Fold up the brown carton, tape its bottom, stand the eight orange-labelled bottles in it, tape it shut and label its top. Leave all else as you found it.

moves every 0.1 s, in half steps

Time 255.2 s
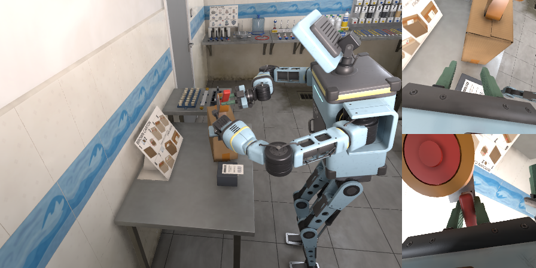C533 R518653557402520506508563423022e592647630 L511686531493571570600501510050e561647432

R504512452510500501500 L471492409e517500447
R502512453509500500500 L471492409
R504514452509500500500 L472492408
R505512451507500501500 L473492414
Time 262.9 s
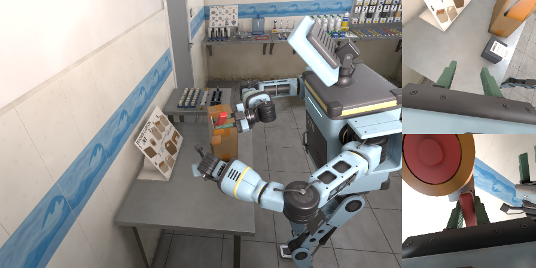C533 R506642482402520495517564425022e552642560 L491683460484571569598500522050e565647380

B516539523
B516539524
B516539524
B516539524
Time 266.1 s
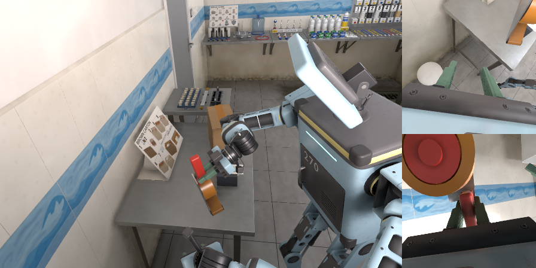C533 R488664428419549468537501407022e528665518 L483683371469571563590500544050e574648310

R487558594466522459500e550528587
R486558592467524461500e552520583
R486558592469528460500e555512579
R487560594470530457500e554506573
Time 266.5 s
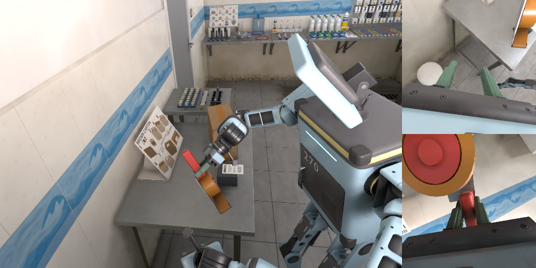C533 R485677448430564467515468406022e539670536 L484683371469571563590500544050e574648310

R487556594471530459500e553498567
R487560594472530458500e552494561
R487556594475534459500e547490552
R489556593477536458500e540488544
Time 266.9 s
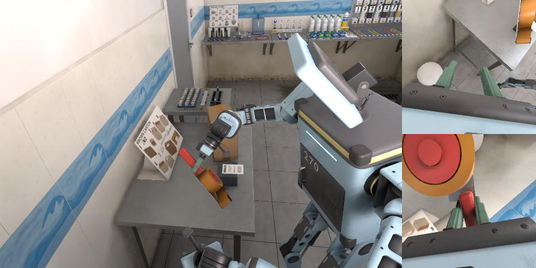C533 R482690468445576467481450416022e551669550 L483683371469571563590500544050e574647310

R489558593479536457500e534488536
R487556594481536458500e530490529
R487554594482538459500e522490520
R489556593484542459500e515494515
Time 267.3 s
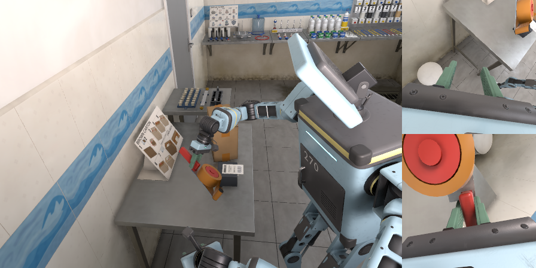C533 R479702489462587468443450434022e557667556 L483683371469571563590500544050e574647310

R489556593489542458500e506498506
R489554593491542459500e500502500
R489552593492542461500e493502492
R491558592493544458500e485508485
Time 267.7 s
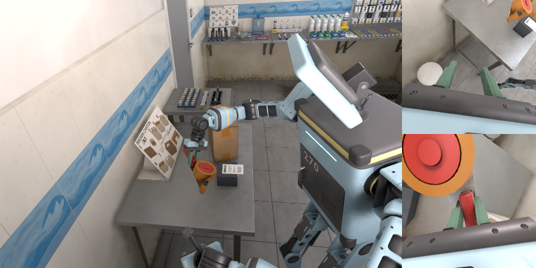C533 R476715509479594471414469460022e558667556 L483683371469571563590500544050e574647310

R490562585496544459500e476512477
R493574575499542462500
R493584554502536470500
R498596533501528477500
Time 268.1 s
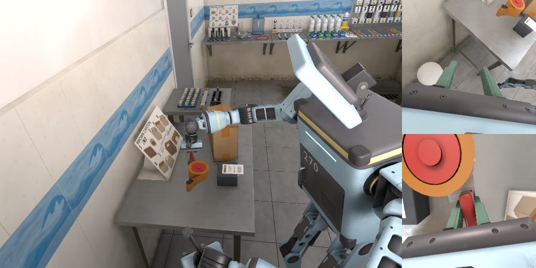C533 R474731525497597474401494490022e552671550 L483683371469571563590500544050e574648310

R501606515500514488500
R500600504501504497500
R499570498
R501538497
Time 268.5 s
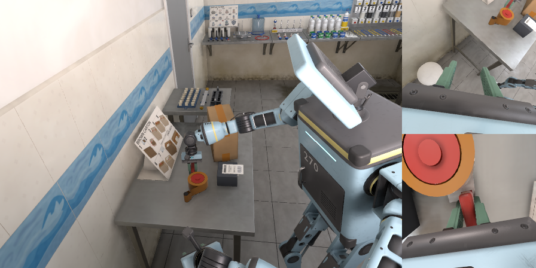C533 R474752527501597475400500497022e548678541 L483683371469571563590500544050e574648310

R499522498
R501522497497498499528
R501512497
R502504499497500499500
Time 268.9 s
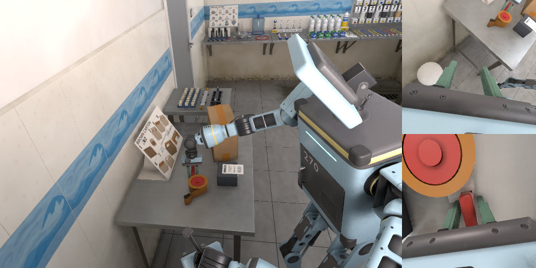C533 R474756527501597475400500496042e547679538 L483683371469571563590500544050e574648310

hold
R500494500
R500456500
R500422500
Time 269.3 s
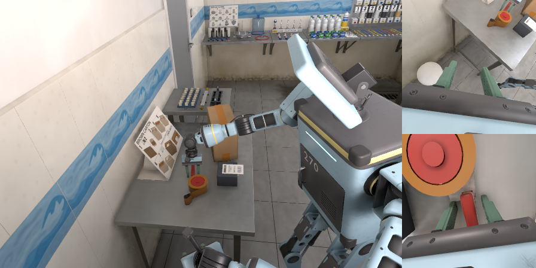C533 R474753526501597474400500496050e548678540 L483683371469571564590500544050e574648310

R501440502
R503480501
R500500500
hold
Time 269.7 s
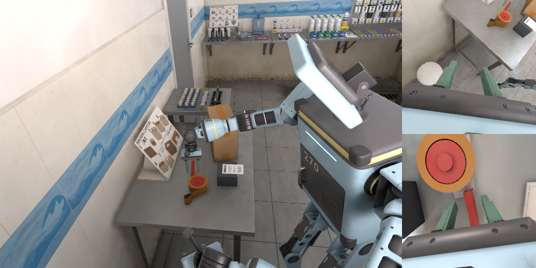C533 R474745527501597474400500496050e549676544 L484683371469571564590500544050e574648310

R500492500
R500454500e502478517
R500414500e505462529
R500392500
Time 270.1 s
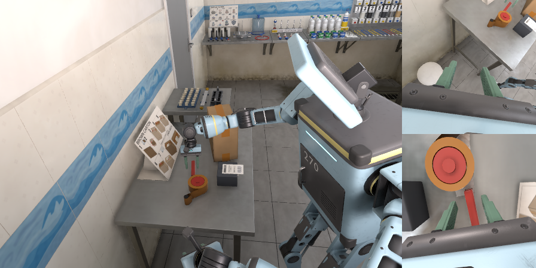C533 R474735527500597474400499496050e550672547 L483683371469571563590500544050e574647310

R502394499
R500392500
R500398500
R500436500
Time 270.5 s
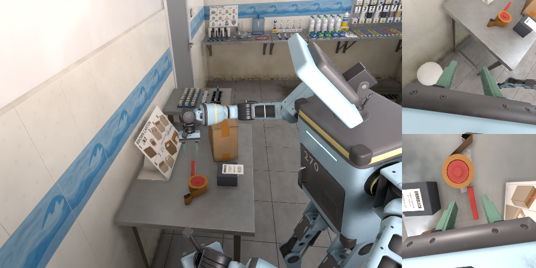C533 R474713527500597474400500496050e550664552 L483683371469571564590500544050e574647310

hold
hold
hold
hold
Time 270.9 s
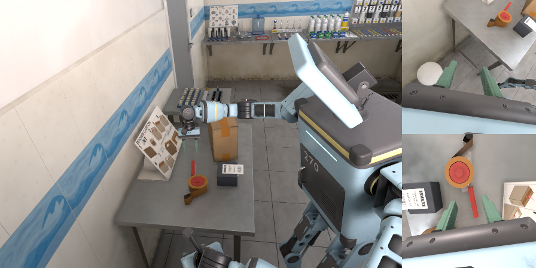C533 R474710527501597474400500496050e550663552 L483683371469571563590500544050e574647310

hold
B499502497
B496507487
B493515473
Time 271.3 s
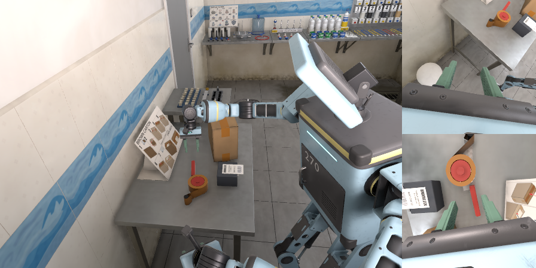C533 R478710529500597474400500499050e552663552 L483683373471571564591500541050e573647310

B489522460
B487528451
B485532445
R500498500 B485534441
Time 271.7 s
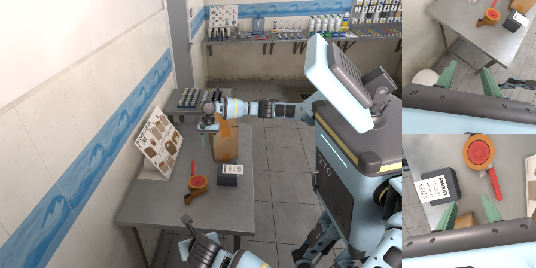C533 R502710538496597474401500514050e577663550 L484683383481571568596500527050e563647307

B485533442
B486529448
B489524456
B492518467
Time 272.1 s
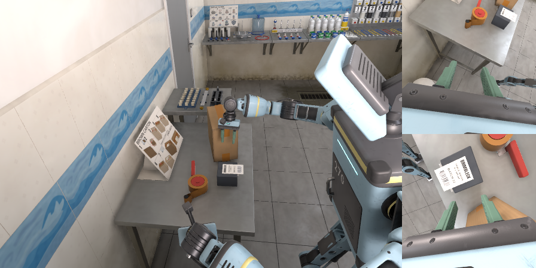C533 R527709544492597475404500529050e604663544 L486683393491571570599500512050e553647306

B495511481
hold
hold
hold
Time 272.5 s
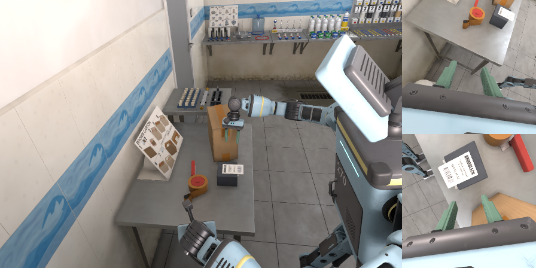C533 R530710544492597475405500530050e610663542 L486683394493571570599500511050e550647306

hold
hold
R506506490510480515484
R509516484519460531500
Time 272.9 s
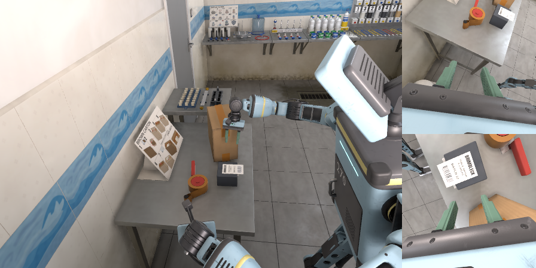C533 R531711543487597479403491521042e612663543 L486683394493571570599500511050e550647306

R514520481524452535500
R514516479528452535500
R511516478532452533500
R511516478532452530500
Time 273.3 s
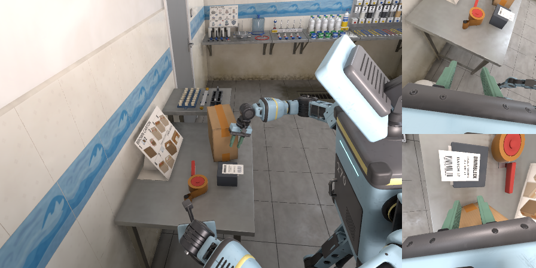C533 R534715538468594492408467481034e627661547 L486683394493571570599500510050e550647306

R512516480535454526500
R512516480537454525500
R512516480540456524500
R512514480542458523500
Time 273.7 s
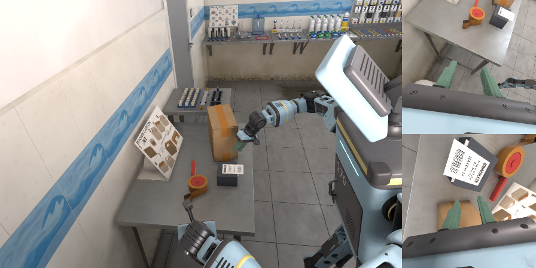C533 R536718534451587504428463442034e636656550 L486683394493571570599500510050e550647306

R514514479546458521500
R514516479546460518500
R514514479550462516500
R513514482552464515500
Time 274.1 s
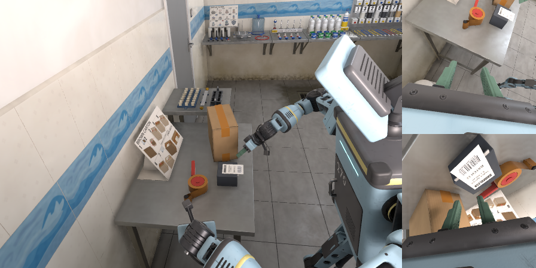C533 R539721529437576517454481413034e640654551 L486683394493571570599500510050e550647306

R513512482553466514500
R514512479554468511500
R514512479556470510500
R514512479559472508500
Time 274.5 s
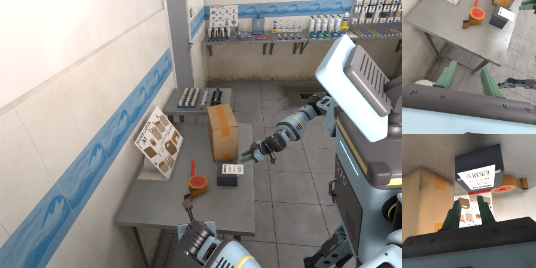C533 R542724525425561528477516404034e642659549 L486683394493571570599500510050e550647306

R514512479560474506500
R514510479560476506500e501540486
R515510478562480505500e498544483
R515510478563482502500
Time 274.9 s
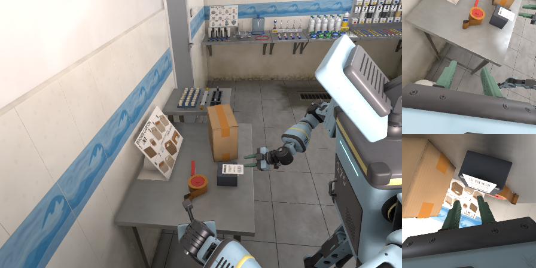C533 R546726520418542538491557418034e642668546 L486683394493571570599500510050e550647306

R515512478563486502500
R516512480564488501500
R516514480565492498500
R514512479564494497500
